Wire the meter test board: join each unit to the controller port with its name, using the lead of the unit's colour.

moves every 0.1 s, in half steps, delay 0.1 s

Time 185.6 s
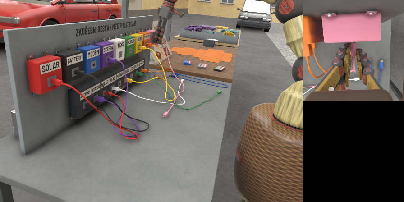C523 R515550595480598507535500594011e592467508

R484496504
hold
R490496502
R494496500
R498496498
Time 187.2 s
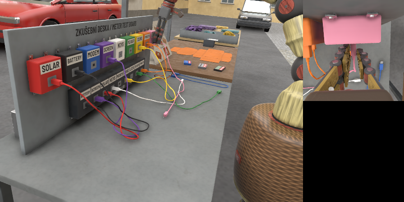C523 R514550595479598508534500594017e593466507

hold
hold
R502496496
R506482494
R512462490
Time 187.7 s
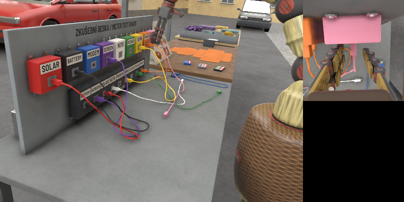C523 R514550595479598507534500594040e593466507

R518454468500492500500
R523460436500484500500
R523476404500476500500
R523488384500470500500
R523504374498466500500
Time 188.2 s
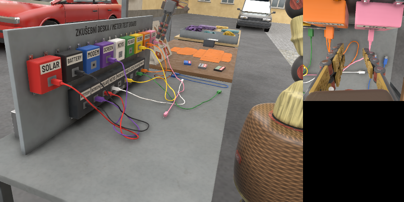C523 R519542579478597505521500598040e599457498

R521512376498462500500
R521518378498458500500
R519522376498454500500
R517526376498452498500
R517530376498452498500
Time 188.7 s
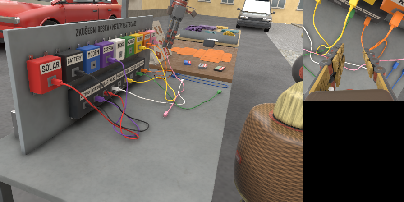C523 R524547546477597497484499599040e609446479

R513534378498450500500
R511538378498450500500
R509542380498452500500
R507546382498452500500
R503548384498454500500
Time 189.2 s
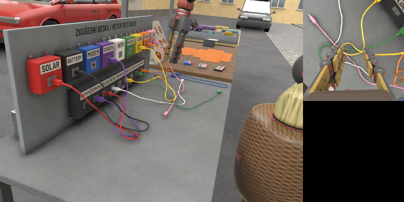C523 R527558514481598488443499582040e614443467

R501550386498458500500
R499556388498462500500
R495558390498464500500
R495560398498468500500
R493560412498474500500
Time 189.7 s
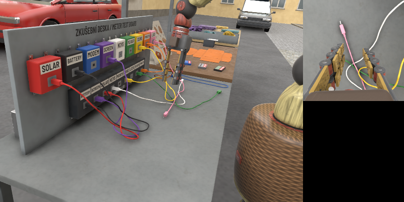C523 R526573484488598482417500556040e611444460

R495556432498482502500
R495550450498488502500
R496538470498492502500
R498528486
R500514496500498500500
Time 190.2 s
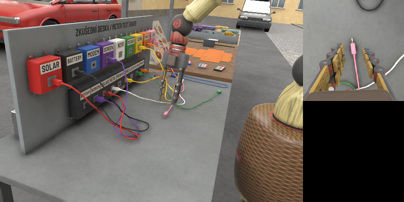C523 R524587470490597480410500544040e604448458

hold
hold
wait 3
R500498502
hold
R502496502
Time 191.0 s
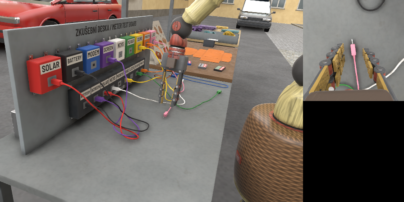C523 R524589470491598480410500543040e602449458

hold
hold
R504512504500496500479
R504524506500494500500
R506532508500494500500
